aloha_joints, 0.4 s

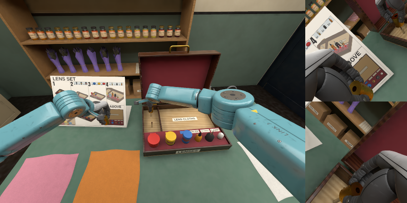R joints 81 6 -98 57 -131 55 -112, 635 -35 88, 1 0 -100, 100 0 1, 22, tips 15 28 124, 21 63 125, 4 65 125. L joints 56 45 -57 111 40 -76 46, 514 190 152, 0 0 -100, -98 18 -1, 22, tips 15 -27 124, 21 -63 125, 4 -65 125. Torso joints 372. Base. Head -5 42. Camera 131 -7 595, 74 -6 -67, -9 -100 0
[0.971, 0.786, -0.994, 1.945, 0.694, -1.319, 0.804, 0.23, 0.015, -0.027, 0.124, 0.021, -0.063, 0.125, 0.004, -0.065, 0.125, 1.422, 0.111, -1.719, 0.994, -2.291, 0.964, -1.954, 0.22, 0.015, 0.028, 0.124, 0.021, 0.063, 0.125, 0.004, 0.065, 0.125, 0.372, 0.000, 0.000, 0.000, -0.086, 0.734]

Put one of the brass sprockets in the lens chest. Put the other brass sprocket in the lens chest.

[0.972, 0.786, -0.993, 1.946, 0.695, -1.320, 0.804, 0.08, 0.016, -0.042, 0.120, 0.021, -0.052, 0.122, 0.004, -0.059, 0.123, 1.408, 0.103, -1.724, 0.973, -2.299, 0.948, -1.953, 0.07, 0.015, 0.043, 0.120, 0.021, 0.054, 0.123, 0.005, 0.058, 0.122, 0.372, 0.000, 0.000, 0.000, -0.084, 0.733]
